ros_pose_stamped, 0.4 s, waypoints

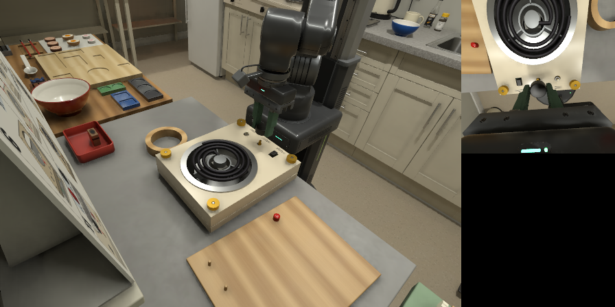R 405 161 971, 0 0 -100, -2 -100 0, 33. Base. Camera 841 507 1345, -53 -55 -65, -76 65 8
pose: {position: {x: 0.4053, y: 0.1613, z: 0.9710}, orientation: {x: -1.000, y: 0.009, z: -0.001, w: 0.000}}
gripper: {position: 0.0328}
base: {forward: 0.0000, left: 0.0000, turn_left: 0.000}

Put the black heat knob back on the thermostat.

pose: {position: {x: 0.4067, y: 0.1613, z: 0.9421}, orientation: {x: -1.000, y: 0.009, z: -0.002, w: 0.001}}
gripper: {position: 0.0001}
